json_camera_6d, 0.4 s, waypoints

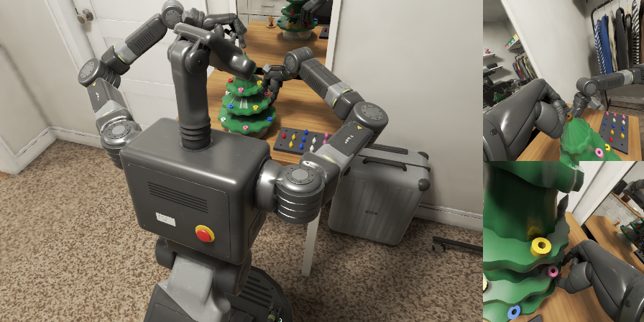R 103 -235 1219, -10 73 67, -43 -64 64, 13, tips 15 27 124, 16 67 126, 7 44 74, -10 40 66, -21 40 59. L 3 -362 1025, 61 66 44, -75 65 8, 0, tips 21 -44 80, 17 -47 124, 6 -44 74, -10 -40 66, -22 -39 60. Base. Camera 1596, -7 -71 -70
{"right": {"position": [0.103, -0.235, 1.219], "rotation": [-0.898, 0.228, -0.377, -0.429, -0.642, 0.635], "gripper": 0.013, "thumb": [0.015, 0.027, 0.124], "index": [0.016, 0.067, 0.126], "middle": [0.007, 0.044, 0.074], "ring": [-0.010, 0.040, 0.066], "little": [-0.021, 0.040, 0.059]}, "left": {"position": [0.003, -0.362, 1.025], "rotation": [0.233, 0.381, -0.895, -0.755, 0.651, 0.081], "gripper": 0.000, "thumb": [0.021, -0.044, 0.080], "index": [0.017, -0.047, 0.124], "middle": [0.006, -0.044, 0.074], "ring": [-0.010, -0.040, 0.066], "little": [-0.022, -0.039, 0.060]}, "base": [0.000, 0.000, 0.000]}

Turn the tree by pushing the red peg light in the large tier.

{"right": {"position": [0.096, -0.242, 1.227], "rotation": [-0.836, 0.299, -0.459, -0.540, -0.593, 0.597], "gripper": 0.011, "thumb": [0.015, 0.028, 0.124], "index": [0.016, 0.067, 0.126], "middle": [0.006, 0.044, 0.073], "ring": [-0.010, 0.040, 0.066], "little": [-0.021, 0.040, 0.060]}, "left": {"position": [0.002, -0.362, 1.026], "rotation": [0.232, 0.381, -0.895, -0.754, 0.651, 0.082], "gripper": 0.000, "thumb": [0.021, -0.044, 0.080], "index": [0.017, -0.048, 0.125], "middle": [0.006, -0.043, 0.074], "ring": [-0.010, -0.040, 0.067], "little": [-0.022, -0.039, 0.060]}, "base": [0.000, 0.000, 0.000]}
